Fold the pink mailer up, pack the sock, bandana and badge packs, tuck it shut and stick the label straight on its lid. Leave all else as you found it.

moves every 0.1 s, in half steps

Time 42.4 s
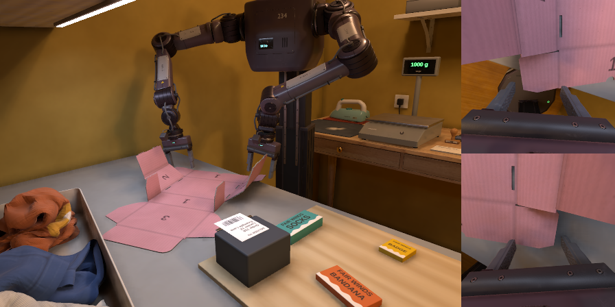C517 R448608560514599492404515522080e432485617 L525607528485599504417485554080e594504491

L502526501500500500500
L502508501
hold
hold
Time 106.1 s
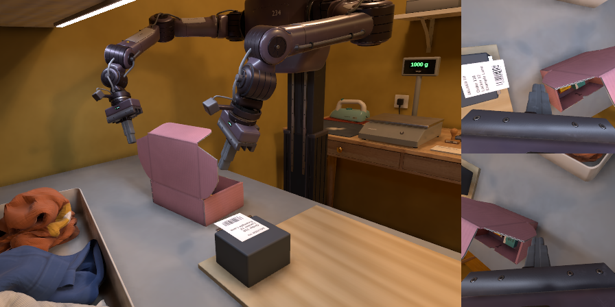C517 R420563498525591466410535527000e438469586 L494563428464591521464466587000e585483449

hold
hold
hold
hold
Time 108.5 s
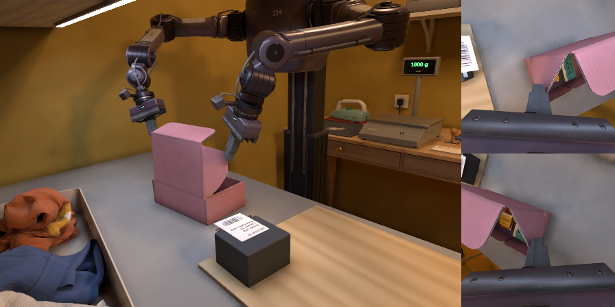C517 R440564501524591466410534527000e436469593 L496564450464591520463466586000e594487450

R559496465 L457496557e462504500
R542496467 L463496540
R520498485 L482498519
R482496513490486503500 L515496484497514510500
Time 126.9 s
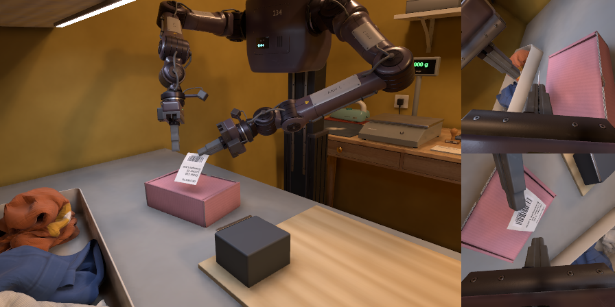C517 R460562467502594466505466406000e451463558 L475568475408539492530582548000e607512463

L462540538500530500500
L476530517500514500500
L492510507
hold
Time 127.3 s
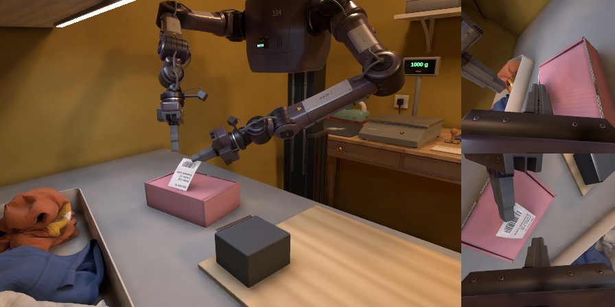C517 R460562467502594466505466406000e451463558 L470573478408539500535582545000e602514463

hold
R502528504 L507516508
R502560507 L510534513
R502574507e509544482 L509540515
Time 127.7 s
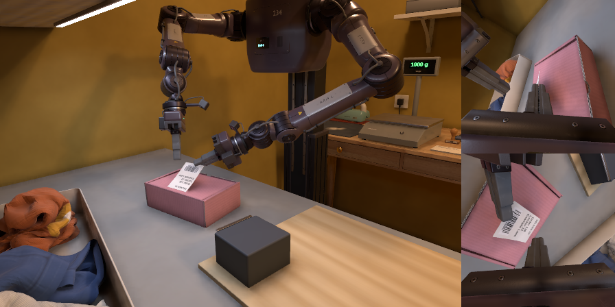C517 R461571467502594466505466406000e452467557 L472578480408539500535582545000e602516464

R501570506e514542486 L507536513
R505568507499502502500e513548487 L508534512
R504566508e514546488 L507528508
R502558507 L503518505
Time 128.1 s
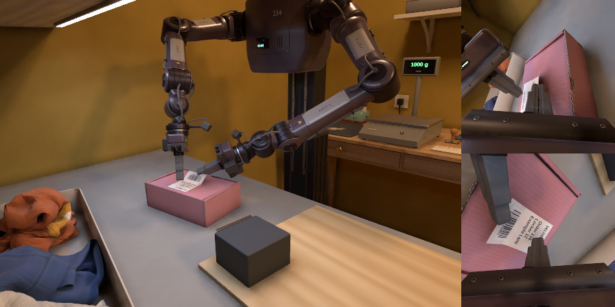C517 R461587468501594466504466406000e454477554 L473586482408539500535582545000e601519467

R500542503 L500504503500500500512
R500522503
hold
hold
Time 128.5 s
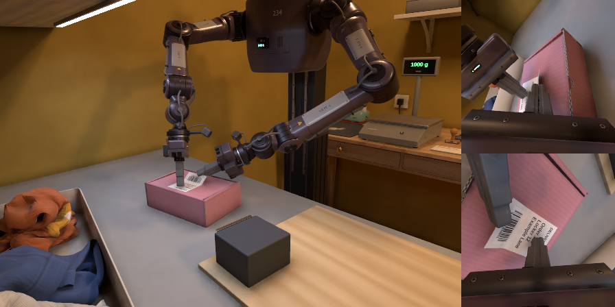C517 R461589468501594466504466406000e456480553 L473586482408539500535582545001e600520467

hold
L501496506
L504494508
L520484513
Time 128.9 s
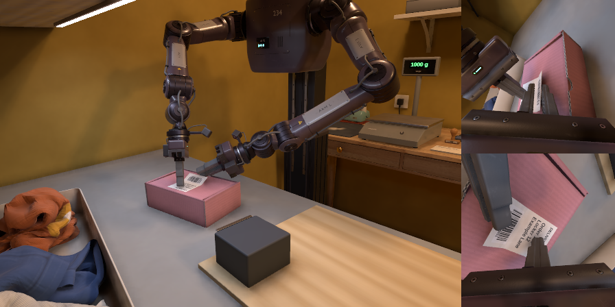C517 R461589468501594466504466406000e456480553 L474585483408539500535582545012e600519467

L539470518500500500540
L557448515500500500540e551458482
L572432503500500500534
R502494507 L579428491
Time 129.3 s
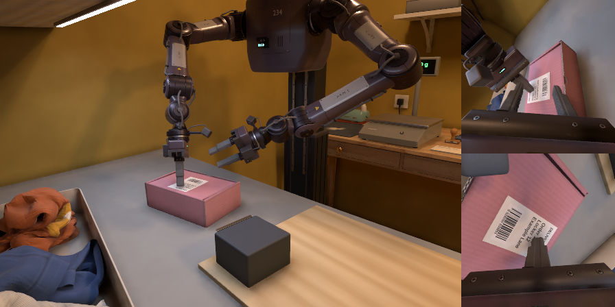C517 R461589468501594466504466406000e456480553 L488573484408539500535582545052e612511464

R507478511 L582434484
R520478526 L582446468
R530490542498500499500 L584458452
R522512533 L583466444
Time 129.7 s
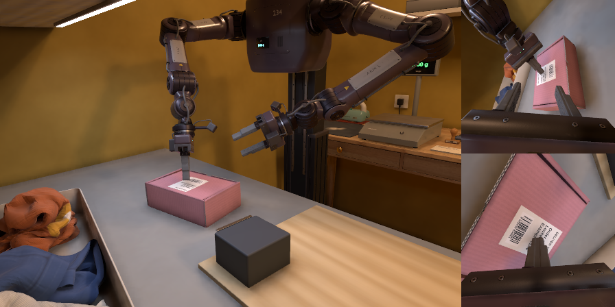C517 R465587474501594466504466406000e452477557 L507562475408539500535582545060e629493463

R507528513e502532504 L581470440
R500522503e504530501 L581474437
R499504502 L576476440
R499482504 L546484465
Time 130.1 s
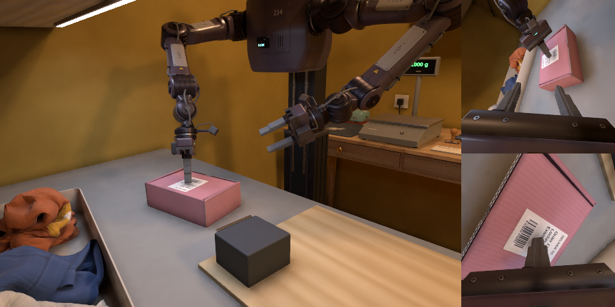C517 R466589474501594466504466406000e452481558 L524557462408539500535582545060e639475467

R503460510 L513494490
R517464527
R530490542
R523524532
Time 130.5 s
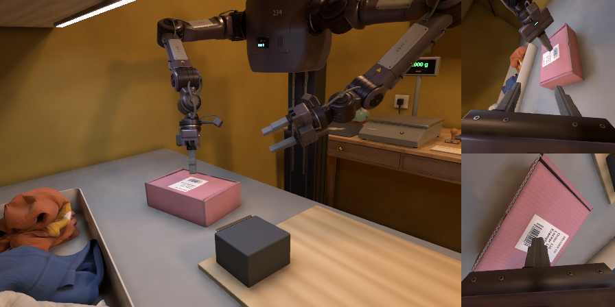C517 R470585480501594466504466406000e448477562 L524556462408539500535582545060e640473467

R510544513
R503532502
R500504500
R499468502
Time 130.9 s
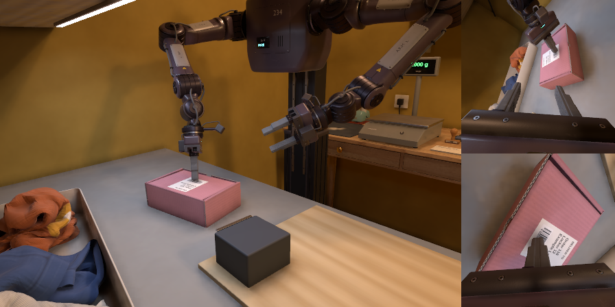C517 R471589481501594466504466406000e449480562 L524557462408539500535582545060e640474467

R498430503e489454507
R490410512
R477414525500500500540
R456434542500500500540
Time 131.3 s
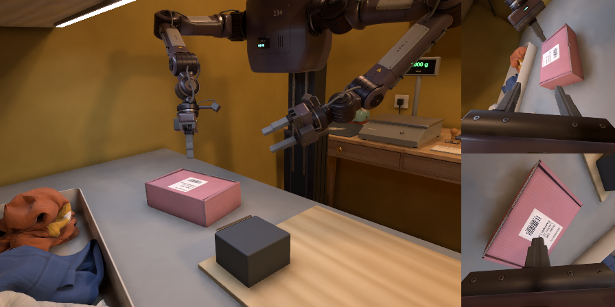C517 R467571483501594465504465406000e445469567 L524556462408539500535582545060e640474467

R439452557500500500540
R430464565500500500540e474472571
R429466563501500498540e479470571
R432466563501500498540e484476572 L500498503
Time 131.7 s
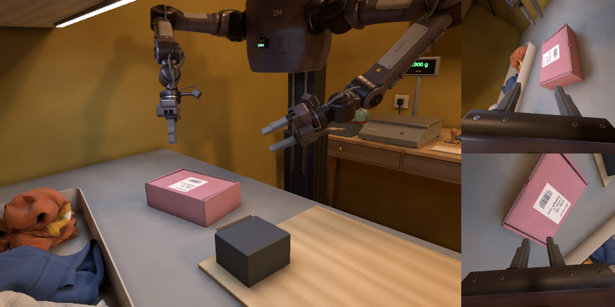C517 R451563497502594466503466406036e439462584 L524556462408539500535582545060e640474467

R437468560500500500531e490478564
R462480538e496488537
R486494514
R499500502
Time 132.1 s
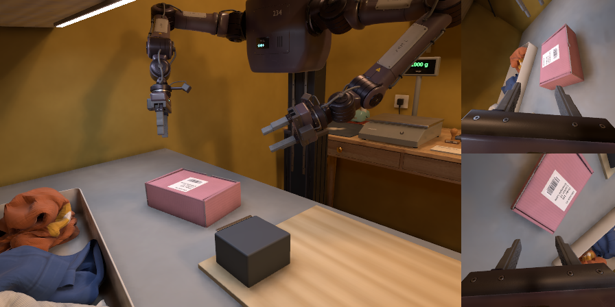C517 R444559504501594466504466406060e437459594 L524556462408539500535582545060e640474468

hold
hold
hold
R502498504
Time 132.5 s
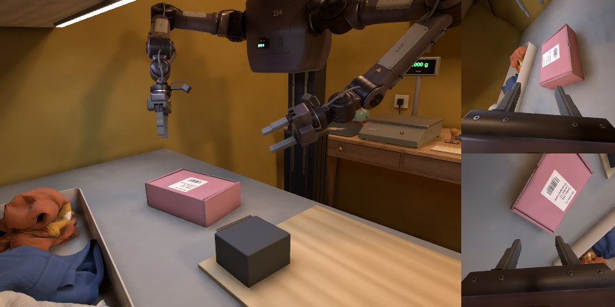C517 R444560503501594466504466406060e437459594 L524556462408539500535582545060e640474467

hold
hold
hold
hold
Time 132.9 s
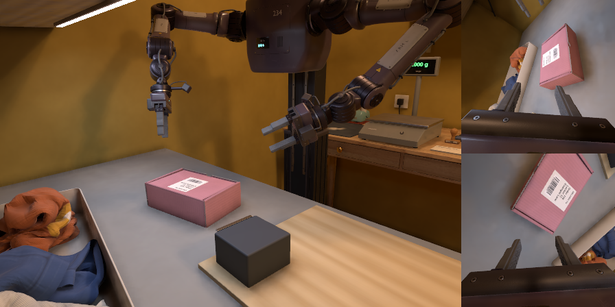C517 R444560503501594466504466406060e437459594 L524556462408539500535582545060e640474467

hold
hold
hold
hold
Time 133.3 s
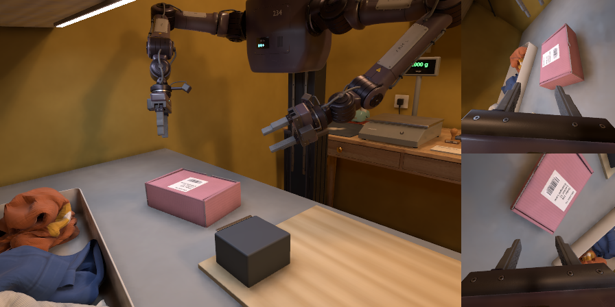C517 R444560503501594466504466406060e437459594 L524556462408539500535582545060e640474467

done
